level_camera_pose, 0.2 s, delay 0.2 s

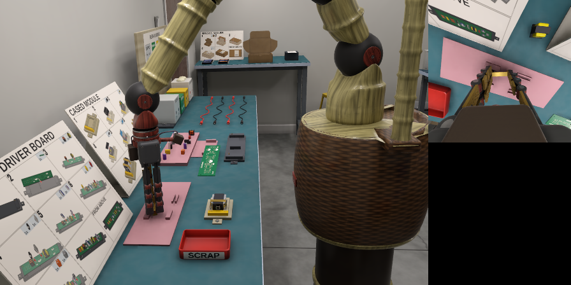R -182 485 947, 0 100 0, -31 0 95, 39. Camera 1339, -1 33 95, 100 4 0
R455621487500600500469500595039

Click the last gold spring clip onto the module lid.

R455617487500600500469500595030
